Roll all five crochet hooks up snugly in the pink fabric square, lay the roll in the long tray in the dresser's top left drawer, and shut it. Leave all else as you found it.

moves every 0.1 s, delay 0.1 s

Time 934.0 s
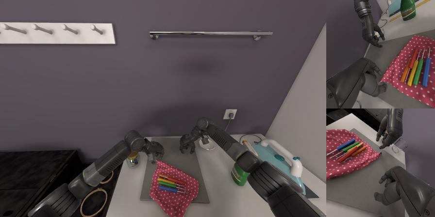C527 R534637368514599498402514516017t515525624i515569625m506543574r490540566l479539560e581592298 L488635354500600500422500437017t515476624i515430625m506457574r490460566l479461560e412611291

L496503518
hold
L500499501
hold
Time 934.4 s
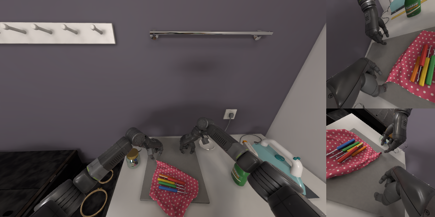C527 R534637368514599498402514516017t515525624i515569625m506543574r490540566l479539560e581592298 L487637360500600500422500438017t515476624i515430625m506457574r490460566l479461560e415610293

hold
R500498496500505500500t500497500i500503500 Lt500503500i500497500
R499497492500511500500e514502493
R499496489500515500500 L500499498
R499495488500518500500
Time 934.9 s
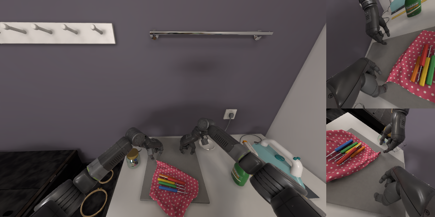C527 R534637366514599497404514523020t515523624i515572625m506543574r490540566l479539560e584593296 L487637361500600500422500437020t515478624i515428625m506457574r490460566l479461560e415610293

R499495488500519500500
R499495488500519500500
R499495488500519500500
R499495487500519500500
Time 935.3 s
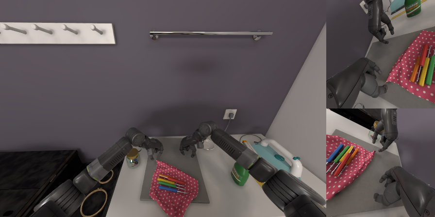C527 R533636362513599494412514545021t515522624i515572625m506543574r490540566l479539560e591595292 L487637361500600500422500437022t515479624i515428625m506457574r490460566l479461560e415610293

R499496487500519500500
R498495487500519500500
R499496487500519500500
R498498487500519501500
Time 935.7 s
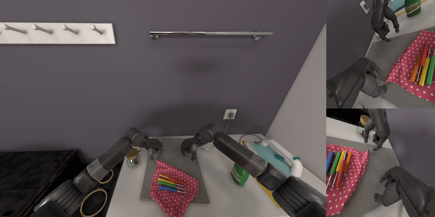C527 R533634357510599491431514571021t515522624i515572625m506543574r490540566l479539560e596597288 L487637361500600500422500437022t515479624i515428625m506457574r490460566l479461560e415610293

R499499486500519501500
R498501484500519500500
R498502484501519500500
R498503483501520500500
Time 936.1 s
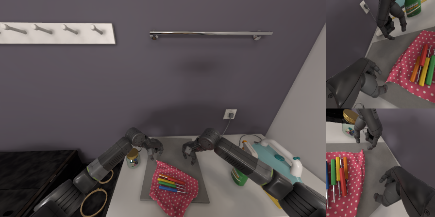C527 R532634351506599489453513587021t515522624i515572625m506543574r490540566l479539560e598599284 L487637361500600500422500437022t515479624i515428625m506457574r490460566l479461560e415610293

R498502483501519500500
R498502484500519500500 L501500499
R498503484500519500500 L505503497500499500500
R498503484501519500500 L509507495500498500500
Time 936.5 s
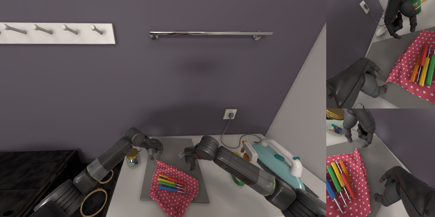C527 R531635344503599489480512597021t515522624i515572625m506543574r490540566l479539560e599603282 L487637361500600500422500437022t515479624i515428625m506457574r490460566l479461560e415610293

R498502484501518500500 L509509494501498500500
R498503485501517500500e495506500 L509510494500498500500
R498507488500513500500 L506509496
R499510491500509500500 L504509497500499500500
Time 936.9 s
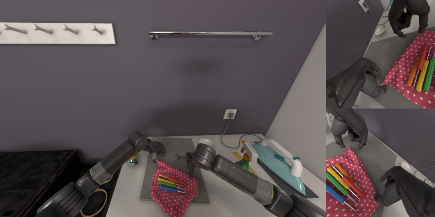C527 R530637338499599490507510599021t515522624i515572625m506543574r490540566l479539560e597606281 L491641359500600500424500435022t515479624i515428625m506457574r490460566l479461560e417612292

R500513495 L501509499
R500514497500501500500 L500509499
R500514498 L500508499
R500513499 L501508498
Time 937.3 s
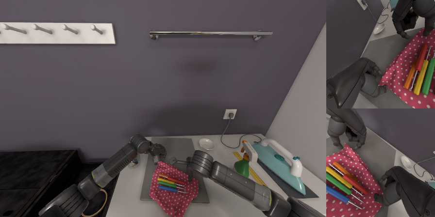C527 R530642335498599490515510598021t515522624i515572625m506543574r490540566l479539560e596609279 L492645358500600500424500435022t515479624i515428625m506457574r490460566l479461560e418614291

R500508499
L500501499
hold
hold
R500499499500501500500t501503500i500497500 L499499499t500496500i500503500
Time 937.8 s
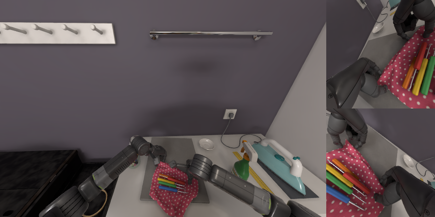C527 R530646335498599490515510598021t515522624i515572625m506543574r490540566l479539560e596610278 L492648358500600500424500435022t515479624i515428625m506457574r490460566l479461560e418615290

R499499500t501505500i500495500 L499500499t500494500i500505500
R499499500t500505500i500495500 Lt500494500
Rt500504500i500495500 Lt500495500i500505500
Rt500504500i500495500 Lt500496500i500505500
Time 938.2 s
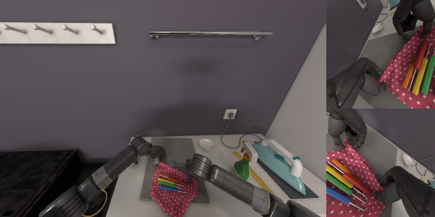C527 R530646335498599490516510598014t515526624i515568625m506543574r490540566l479539560e595611278 L492648358500600500424500435014t515473625i515432625m506457574r490460566l479461560e418615290

Rt500504500i500495500 Lt500496500i500505500
Rt500504500i500495500 Lt500496500i501505500
Rt500504500i501495500 Lt500495500i501505500
Rt500504500i501494500 Lt500495500i501505500
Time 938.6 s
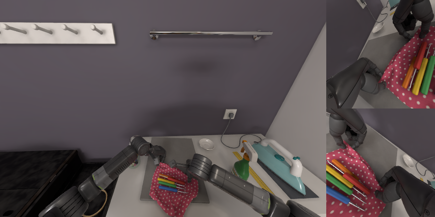C527 R530646335498599490516510598006t515531624i515562626m506543574r490540566l479539560e595611278 L492648358500600500424500435006t515468625i516438626m506457574r490460566l479461560e418615290

Rt500504500i501494500 Lt500495500i500505500
Rt499504500i500494500 Lt500495500i500505500
Rt499504500i500494500 Lt499495500i500505500
Rt500504500i501494499 Lt500495500i501506500
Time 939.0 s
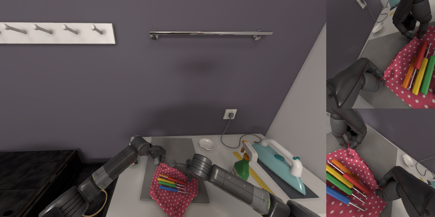C527 R530646335498599490516510598000t515536624i516555626m506543574r490540566l479539560e596611278 L492648358500600500424500435000t515462625i516444626m506457574r490460566l479461560e418615290

Rt500505500i501494499 Lt500494499i501506499
R500498499t500506499i501494498 L499497500t500493499i501507498
R500496499t500507499 L499495500i501505498
R500494500 L499492500t500492497i501508497m500500499r500500499l500500499
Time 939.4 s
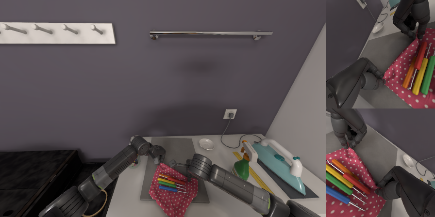C527 R530646335498599490516510598000t515536625i517552626m506543574r490540566l479539560e595611278 L492648358500600500424500435000t515460626i516446626m506457574r490460566l479461560e418615290

R500493500t501514496i502489496m500500498r500500498l500500498 L500490500t501487495i503514495m500500497r500500497l500500497
R499492500t502521493i503484493m500500497r500500497l500500497 L500488500t501484493i503519493l501500497
R499491501t502522493i503483493m500500497r500500497l501500497 L499487500m500500497r500500497
R500491501m500500497r500500497l501501497 L499489500m500500497r500500497l501499497
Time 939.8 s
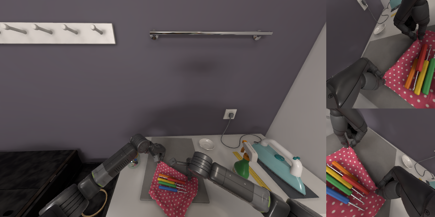C527 R530643336498599490516510598000t514536626i517550625m506543572r490540564l479539557e595610279 L492644359500600500424500435000t515460625i516446626m506457572r490460563l479461557e418614291

R500493500m500500497r500500497 L499492500m500500497r500500497
Rm500500497r500500497l500500498 L500495500m500500497r500500497l500500498
R500498499m500500497r500500497l500500498 Lm500500497r500500497l500500498
Rm500500497l500500498 Lm500500497l500500498
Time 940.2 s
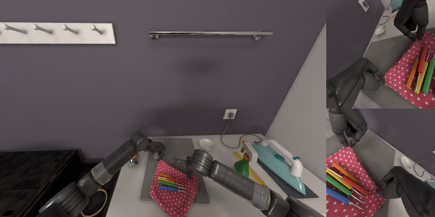C527 R530641336498599490516510598000t514537626i516552626m507543568r490540560l479540555e595609280 L491641359500600500424500435000t515461625i516447626m506457568r490460560l479460554e418612292

Rm500500497r500501498l500501498 Lm500500497r500499498l500499498
Rm500500497l500501498 Lm500500497
Rm500501498r499501498 Lm500499498r499499498l500499499
R500499503500499500500r499501499l500501499 L499499502r499499499l500499499
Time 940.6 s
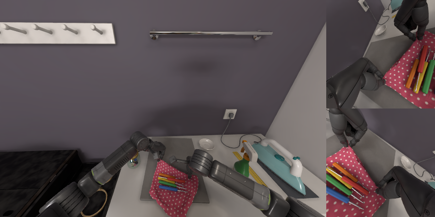C527 R530641336498599490516510598000t514537626i516552626m507543565r491540558l479540552e595609280 L492641359500600500424500435000t515461625i516447626m506456564r491459558l479459552e418612292

R499500511500498500500m500501499 L498500508500501500500m500499499
R499500516500497500500m500501499r500502499 L497500512500502500500r500498499
R499501518500497500500 L497501513
R499501517500497500500 L497501512501502500500
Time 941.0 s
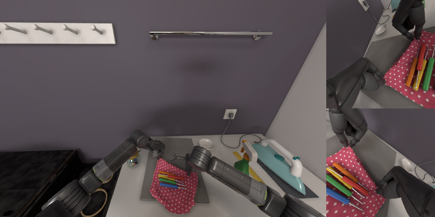C527 R530642341499599490513511599000t514537626i516552626m507545563r490542556l478541551e594608281 L491642363500600500423500436000t515461625i516447626m506455563r490458556l478458551e419611294

R499501516500497500500 L497500512
R499500517500496500500 L497500513500502500500
R500500517500496500500 L497501513
R500501517501497500500e496494507 L497501513500501500500
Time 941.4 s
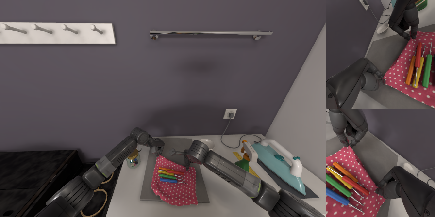C527 R530642349499599489508511599000t514537626i516552626m506545563r490543556l478541551e592607284 L489642369500600500422500438000t515461625i516447626m506455563r490457556l478458551e421609296

R499501517501497500500 L497500512501502500500
R499500517501497500500 L497500512
R499500517500497500500 L497500512501501499500
R500500517501497500500 L497499513501501499500
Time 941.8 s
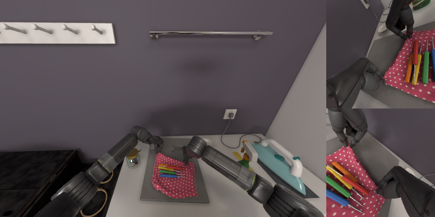C527 R529643357500599489503511599000t514537626i516552626m506545563r490543556l478541551e590605287 L488643374500600500420500440000t515461625i516447626m506455563r490457556l478458551e424607298

R499500517501497500500 L497500513501501499500
R499499517501497500500 L497500512501501498500
R499499517501497500500 L496499513502501498500
R499499517501497500500 L497498513
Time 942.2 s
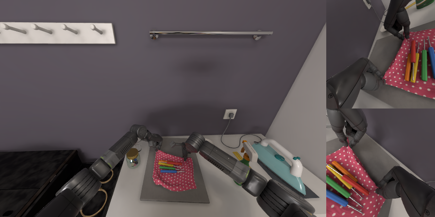C527 R529644364500599490499510599000t514537626i516552626m506545563r490543556l478541551e586603289 L487644380502600502419503441000t515461625i516447626m506455563r490457556l478458551e427605300

R499499516501497500500 L497499512502500499500
R500499517502497500500 L497499512502500498500
R499499517502497500500 L497499513502501498500
R499499517501497500500 L497499513501501498500
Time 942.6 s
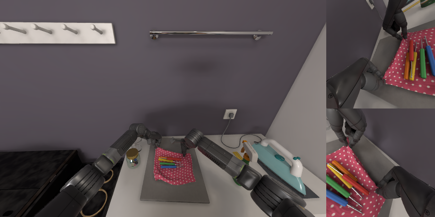C527 R529644372501600491494509599000t514537626i516552626m506545563r490543556l478541551e583602292 L486644386505600504419506442000t515460625i516447626m506455563r490457556l478458551e429602302

R499499517501497500500 L496499512501501498500
R499499516501497500500 L497498512502501498500
R499499515501497500500 L497499511
R499499511 L498499508501500499500
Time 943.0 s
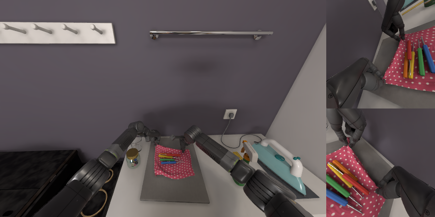C527 R529644380501600492489508599000t514537626i516552626m506545563r490543556l478541551e578600295 L485644392508600506418509443000t515460625i516447626m506455563r490457556l478458551e434598304

R500498505
hold
L499498498
hold
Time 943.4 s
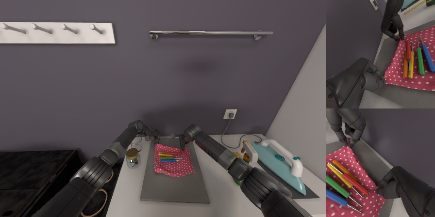C527 R528644382501600492488508599000t514537626i516552626m506545563r490543556l478541551e576599296 L485644394508599506418510443000t515460625i516447626m506455563r490457556l478458551e436596306

hold
hold
R501499499
hold
R500499498
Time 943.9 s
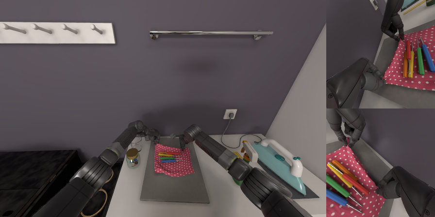C527 R529644382501600493488508599000t514537626i516552626m506545563r490543556l478541551e576599296 L484644394508599506418510443000t515460625i516447626m506455563r490457556l478458551e436596306

hold
R500499499
hold
hold
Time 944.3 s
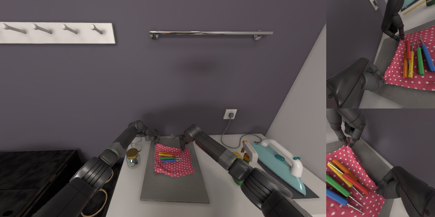C527 R529644382501600492489508599000t514537626i516552626m506545563r490543556l478541551e576599296 L484644394508599506418510443000t515460625i516447626m506455563r490457556l478458551e436596306

R500500499 L499501498
R500502499 L499504496
R500504499501499500500 L499506496
R500503499 L499505496
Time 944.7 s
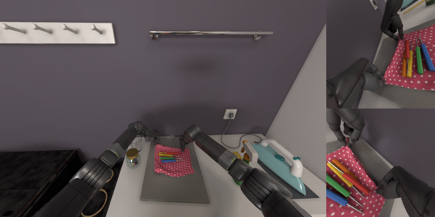C527 R529645382501600493488507599000t514537626i516552626m506545563r490543556l478541551e576599296 L484645393508599506418510443000t515460625i516447626m506455563r490457556l478458551e436597305

R500502499 L499503497
hold
hold
hold
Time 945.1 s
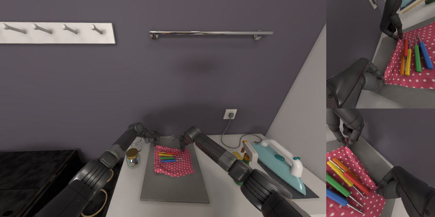C527 R529646382501600493488507599000t514537626i516552626m506545563r490543556l478541551e576600296 L484647393508599506418510443000t515460625i516447626m506455563r490457556l478458551e435598305

hold
hold
L501497498
hold
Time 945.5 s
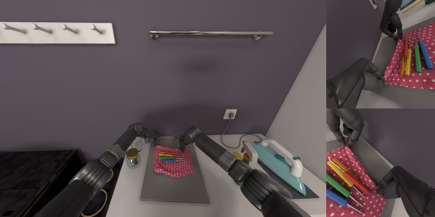C527 R529646382501600493488507599000t514537626i516552626m506545563r490543556l478541551e576600296 L484647393508599506418510443000t515460625i516447626m506455563r490457556l478458551e435598305

hold
hold
Rt502517494i503484494m500500501 Lt501486495i502514495m500500501
Rt502505497i501498498m500499505r500499502l500499501 Lt500498498i500502498m500501505r500502503l501501503
Rt501491499i498513500m500501507r500498507l501498506 Lt500511499i499488499m500501509r500501505l501502507
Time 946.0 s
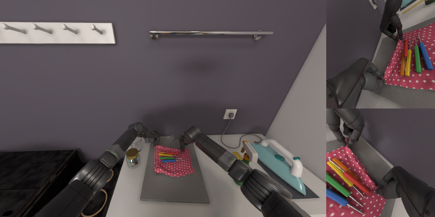C527 R529646382501600493488507599000t515537626i519552626m506545563r490543556l478541551e576600296 L484646393508599506418510443000t515461625i516447626m506455563r490457556l478459551e435598305

Rt500487499i496522501m500499509r500498509l501498507 Lt500516500i499483500m500499507r500502506l500501505
Rt500486499i497522499m500499507 Lt500516500i499483500m500502504l500501503
Rt500492500i499509499r500499503l500500503 Lt500508500i500492500m500501503r500500502l500500502
Rt500498500i500500499r500500501 Li500498500m500500502r500500502
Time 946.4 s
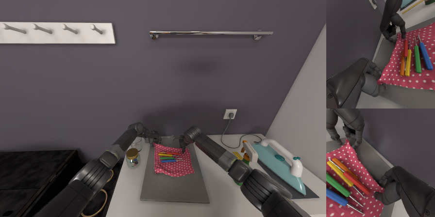C527 R529646382501600493488507599019t515524624i515572626m507544573r490540565l479539558e576600296 L484646393508599506418510443018t515476624i515430625m507457572r490460562l478461557e435598305

Rr500500501 Lm500499502r500500502l500500502
Lr500500502
Lr500500502
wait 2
R500494499 L500494498
R500485499 L500485498
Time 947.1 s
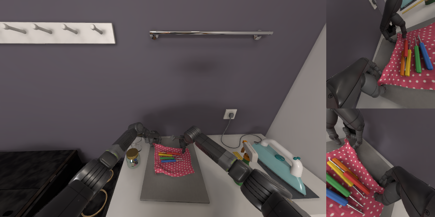C527 R529646382501600493488507599019t515523624i515571625m507543574r490540566l479539559e576600296 L484646393508599506418510443019t515477624i516430625m507456574r490459566l478461559e435598305

R500478498e504489504 L499479498
R500477497 L500477496
R502480490500499500500 L500480489
R504486480499497500500 L501486479499500501500
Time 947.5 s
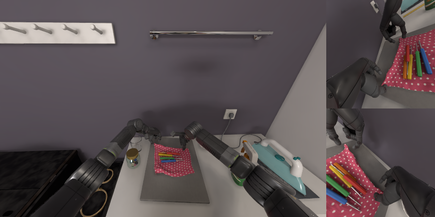C527 R529638381501600494487506599019t515523624i515571625m507543574r490540566l479539559e578596297 L484638392508599506418510443019t515477624i516430625m507456574r490459566l478461559e433597305

R506492471499495500500 L502492469499501502500e476513489
R507496466499494500500 L503496463499501502500
R508499463498494500500 L503499460498501502500
R508500463498494500500 L504500461
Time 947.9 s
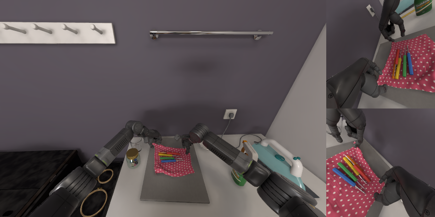C527 R531635369502600493480508598019t515523624i515571625m507543574r490540566l479539559e587598292 L485635378506600505418507444019t515477624i516430625m507456574r490459566l478461559e423603300

R508501462498494500500 L503500461498500502500
R507500463499494500500 L503500461497500502500
R507500466499494500500 L503500462498501502500
R506500473499495500500e517498487 L503500462498501502500
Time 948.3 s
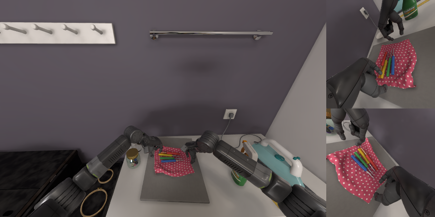C527 R534636355503600491473509596019t515523624i515571625m507543574r490540566l479539559e598600284 L486636364503600503418504443019t515477624i516430625m507456574r490459566l478461559e415609294

R503500482499497500500 L503500465
R501499492 L502500471498500501500
L501500481
R500499500 L500499492
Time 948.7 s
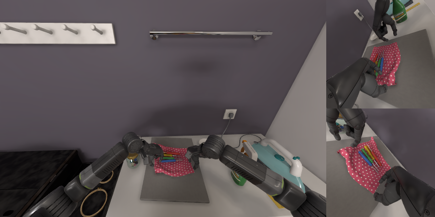C527 R536636347503600491468510594019t515523624i515571625m507543574r490540566l479539559e603600280 L487636349501600500417501444019t515477624i516430625m507456574r490459566l478461559e410612289

hold
hold
hold
Rt500503500i500497500 Lt500498500i500503500
Rt500505500i500495500 Lt500495500i500505500
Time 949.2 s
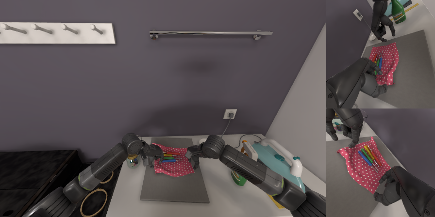C527 R536636347503599490468510594018t515524624i515570625m507543574r490540566l479539559e603600280 L487636347501600500417501444019t515477624i516430625m507456574r490459566l478461559e409612288

Rt500505500i500495500 Li500505500
Rt500505500i500495500 Lt500496500i500505500
Rt499504500i500495500 Lt500496500i500505500
Rt499504500i500495500 Lt500496500i500505500
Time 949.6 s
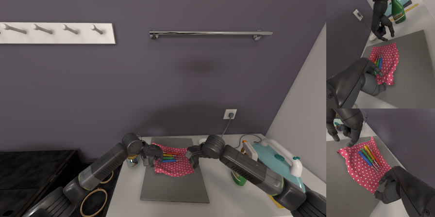C527 R536636347503599490468510594010t515529625i515565625m507543574r490540566l479539559e603600280 L487636348501600500417501444012t515472624i516435626m507456574r490459566l478461559e409612289

Rt500505500i501495500 Lt499496500i500506500
Rt500505500i500495500 Lt499496500i500506500
Rt500505500i500495500 Lt500496500
Rt500504499i500495499r500500499 Lt500496500
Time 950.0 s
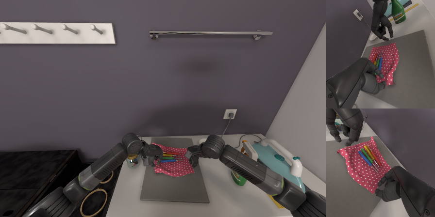C527 R536636347503599490468510594001t515535625i516558626m507544574r490540566l479539559e603600280 L487636348501600500417501444002t515467624i516443626m507456574r490459566l478461559e409612289

Rt500502500i500498500r500501500
Rr500501500 Lt500496499i501505498m500500499l501500500
Ri500501500r500500501 Lt500499500i500500499m499500500
Rr500499500 Lt500499500i500499500
L500499499500501501500
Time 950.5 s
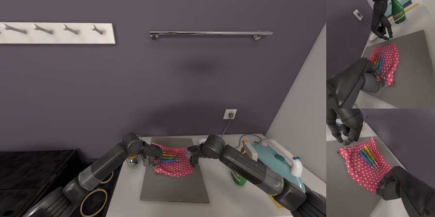C527 R536636347503599490468510594000t515538625i516556626m507544574r490541566l479539559e603600280 L487636348501600500417501444000t515462624i517447624m506456574r490459566l479461559e409612289

R500503499501499500500 L501503498500504501500
R500508498502497501500 L502508497500507500500
R500511497503497501500 L502511497500509500500
R499511498504497501500 L502511497500510500500
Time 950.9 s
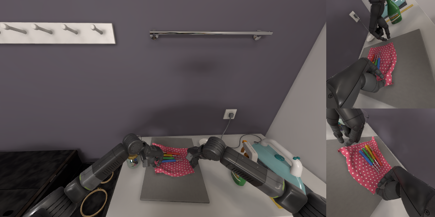C527 R536638347502600492466508594000t515538625i516556625m507544574r490540566l479539559e604601279 L488639347500600500413500450000t515462624i516445625m506456574r490459566l479461559e410613289

R499511498504497501500 L503511497500510500500
R500511498503497501500 L503511497500509500500
R501511498503497502500 L502510498501508500500
R501509499503497501500 L501508498501507500500
